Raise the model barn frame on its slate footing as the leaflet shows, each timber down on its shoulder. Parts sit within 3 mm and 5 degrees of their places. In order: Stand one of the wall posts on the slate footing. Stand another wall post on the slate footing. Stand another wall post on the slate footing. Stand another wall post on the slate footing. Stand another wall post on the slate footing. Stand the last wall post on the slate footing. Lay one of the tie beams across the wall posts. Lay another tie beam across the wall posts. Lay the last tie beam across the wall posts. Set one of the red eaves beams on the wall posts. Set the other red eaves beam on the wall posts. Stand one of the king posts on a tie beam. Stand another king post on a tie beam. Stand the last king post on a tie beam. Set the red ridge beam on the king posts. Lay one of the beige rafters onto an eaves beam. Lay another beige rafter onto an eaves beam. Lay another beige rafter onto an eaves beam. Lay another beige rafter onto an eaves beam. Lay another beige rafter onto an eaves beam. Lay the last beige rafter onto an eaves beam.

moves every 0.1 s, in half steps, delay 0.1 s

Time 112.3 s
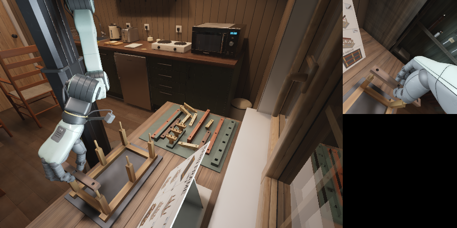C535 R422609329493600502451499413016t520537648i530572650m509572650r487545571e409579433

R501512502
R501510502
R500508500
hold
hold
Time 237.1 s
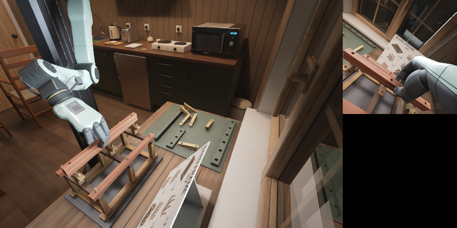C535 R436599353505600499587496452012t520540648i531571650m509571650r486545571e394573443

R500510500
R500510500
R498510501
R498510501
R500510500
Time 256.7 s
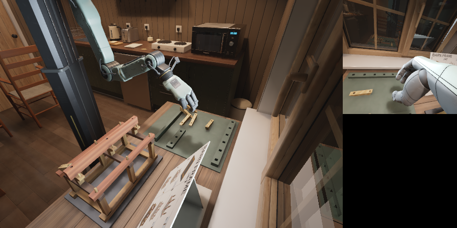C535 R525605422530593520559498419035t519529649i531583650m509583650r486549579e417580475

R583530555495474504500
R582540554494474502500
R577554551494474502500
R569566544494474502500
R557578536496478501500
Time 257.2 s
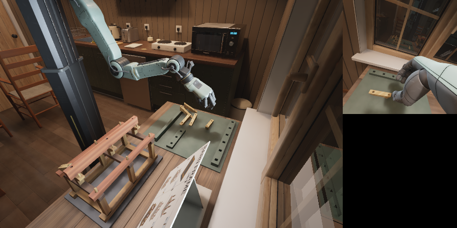C535 R546617437520596521577498437035t519529649i531583650m509583650r486549579e431574474

R543588526496484501500
R527588516497490500500
R514580507499494498500
R504558502
R500536497
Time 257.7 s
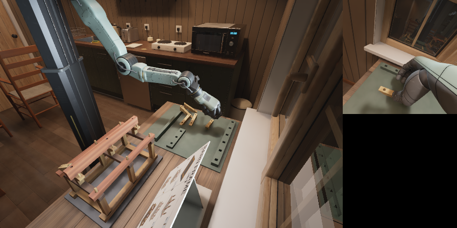C535 R555639443516596521585498447035t519529649i531583650m509583650r486549579e439570473

R500516497
R499506498
hold
hold
hold
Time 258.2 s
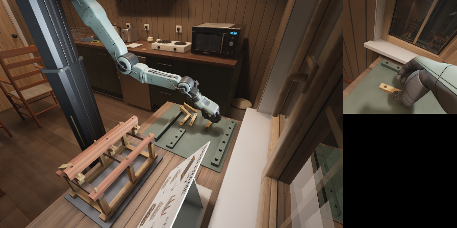C535 R555642443517596521585497447035t519529649i531583650m509583650r486549579e439570473

R499516498t500503500i500497500m500497500
R499534498498500501500t500505500i500496500m500495500
R499542498t500505500i500495500
R500540500t500504500i500495500m500495500
R500532500t500504500i500495500m500495500
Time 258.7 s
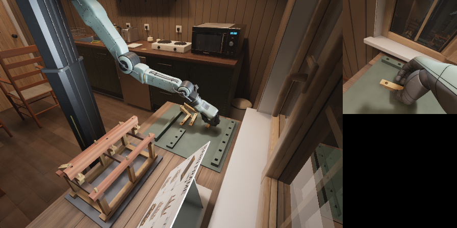C535 R555651443516597521585497447024t520534649i531578650m508578650r486549579e442568472

R500520500t500504500i500495500m500495500
Rt500504500i500495500m500495500
R500502500t500504500i500495500m500495500
Rt500499500i500497500m500495500
Rt500508498i499497499m499497499r500500499
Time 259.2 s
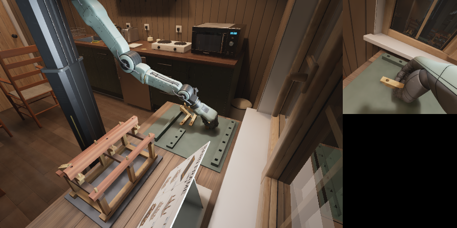C535 R555653443516597520585497447015t520537649i531572650m509571650r486549579e443567471

Rt501517494i499493497m499494496r500500496
R498500501t502525492i498491496m499491495
R500492500t502523492r500500496
R500482500i498489497m499490496r500500497
R500472500r500500497
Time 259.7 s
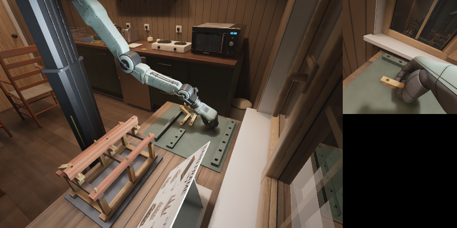C535 R555652443516597520585497447013t519540648i530572650m508571650r486549574e442568472

R500468500i499489496r500501497
R500468500
R500474500m500489495r500501497
R500486500
Rr500501497
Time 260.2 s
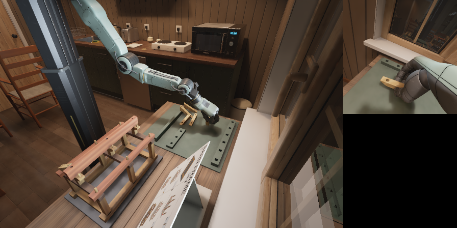C535 R555644443516597520584497447012t519540648i531571650m508571650r486550570e439570473

hold
hold
Rr500497501
hold
hold
Rr500498501
Rr500498501
Rr500498501
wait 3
R499486498
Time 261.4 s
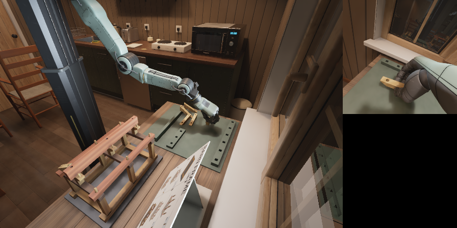C535 R555645443516597520585497447012t519540648i531571650m508571650r486545570e439570473

R495468494
R482450481500504500500
R467440467498510501500
R450442453495516504500
R440448441495522504500
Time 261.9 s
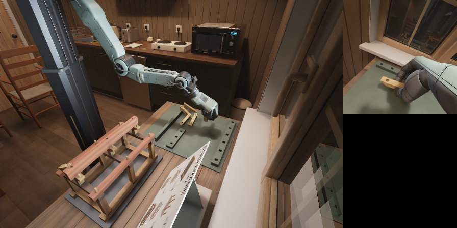C535 R548632436517597517581497441012t519540648i531571650m508571650r486545570e432574474

R432458435494526505500
R429464432492528506500
R429470432494528508500
R429474429495528507500
R428478427495530507500
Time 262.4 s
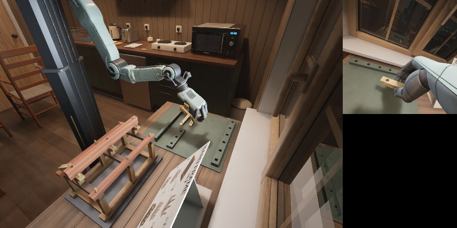C535 R528622417516598508563496422012t519540648i531571650m508571650r486545570e422578474

R428478427494530508500
R427480428495530510500
R428480427495530510500
R428478427495530510500
R428478427495528510500
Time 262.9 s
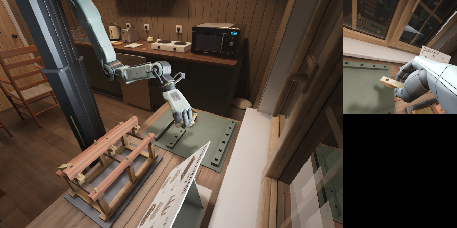C535 R508616397510599500539496408012t519540648i531571650m508571650r486545570e418579471

R428478427496528508500
R430478426498530510500
R430478426496530511500
R428480427496530511500
R428480427498530510500
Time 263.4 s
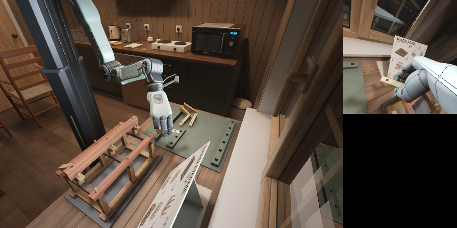C535 R488610377501600496513496401012t519540648i531571650m508571650r486545570e418577465

R431478427499528508500
R430478426499528508500
R430478426499530511500
R428478427499530511500
R428478427501528510500
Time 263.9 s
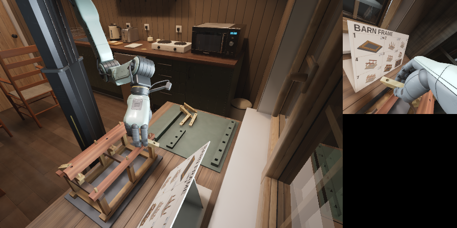C535 R468604357492600497486496401012t519540648i531571650m508571650r486545570e420572453

R428480427501528510500
R430478426501528510500
R430480426502528509500
R428482427501528507500
R428486427501524507500
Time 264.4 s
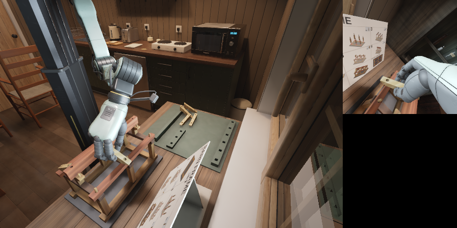C535 R448599337485599502460496408012t519540648i531571650m508571650r486545570e422563437

R431490430502518506500
R441504440500512503500
R456520454
R475528477498500501500
R493526495498500501500
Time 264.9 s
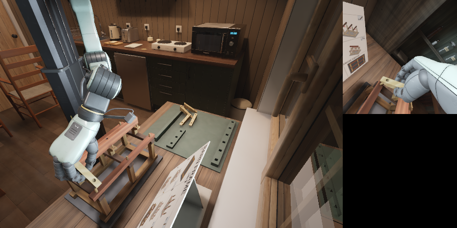C535 R433602323482598506451496413012t519540648i531571650m508571650r486545570e419555426

R503516503
R504506502
hold
hold
hold
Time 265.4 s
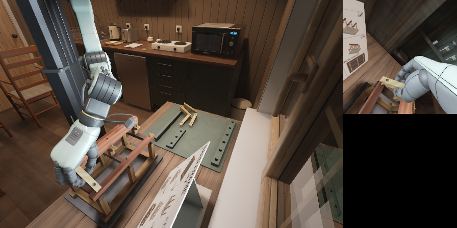C535 R434604323482598505451495413012t519540648i531571650m508571650r486545570e419555426

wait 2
R498500501
R494502502
R494504502
R498506501
R500508500
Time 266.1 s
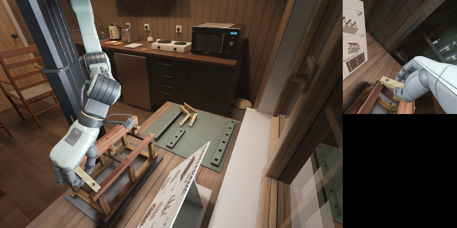C535 R433605323482598505451495413012t519540648i531571650m508571650r486545570e418556427

R500510500
R500510500
R501510502
R501510502
R500510500
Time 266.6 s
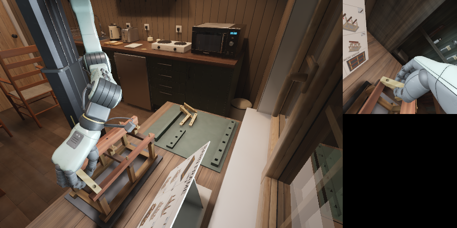C535 R433608323482598505451495413012t519540648i531571650m508571650r486545570e418556427

R500510500
R500510500
R498512501
R498512501
hold
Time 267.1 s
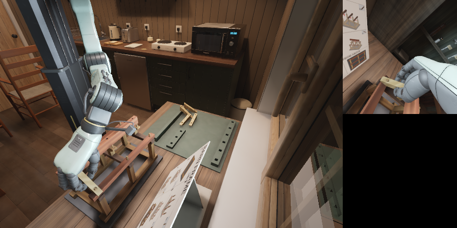C535 R433610323482598505451495413012t519540648i531571649m508571650r486545570e418556427

R500500500
hold
hold
hold
hold
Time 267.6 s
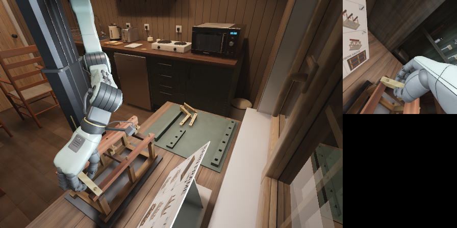C535 R433610323482598505451495413012t519540648i531571650m508571650r486545570e418556427

hold
R500500500t502518494i498491497m499491496
R500498500t501508498i499496499m500496499
Rt500499500i500501500m501500500
Rm500501500
Ri500501500
Rt500500499i500501500m499501500
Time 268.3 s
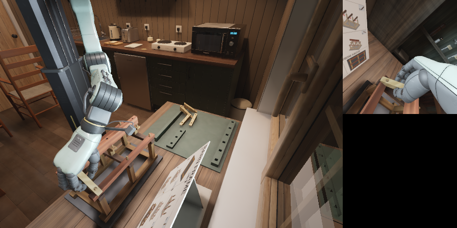C535 R433610323482598505451495413016t519538648i531573650m509573650r486545570e418556427

Rt500498500i500502500m500502500
Rt500494500i500506500m500508500r500500502
R501490502t500491501i500509500m500509500r500501505
R500480503t500494500r500502507
R500466503t500497500
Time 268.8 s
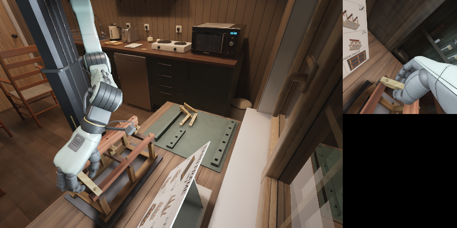C535 R433608323482598505451495413031t519531649i531580650m508581650r486546574e418556427

R502454506500498500500r500502504
R515436521499494498500
R528430542499490498500r500501502
R539444564497484497500
R549466579496478495500
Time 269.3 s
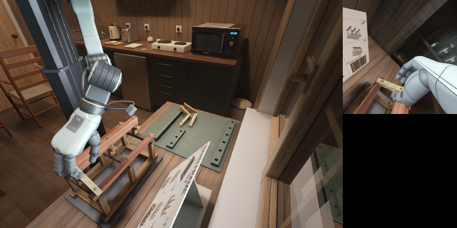C535 R436595328483598503455495411034t519529648i531583650m508583650r486548579e419559431

R555488590498474494500
R557502593496472493500
R557516593498470491500
R557522593499470493500
R556524591498472491500
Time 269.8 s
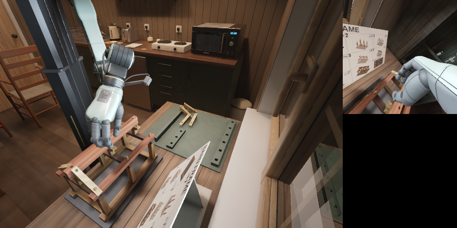C535 R453592353490599494480492402034t519529648i531583650m508583650r486548580e415574454

R556526591498472491500
R556528591499472490500
R558526590499472490500
R556526589501472492500
R555526590501470492500
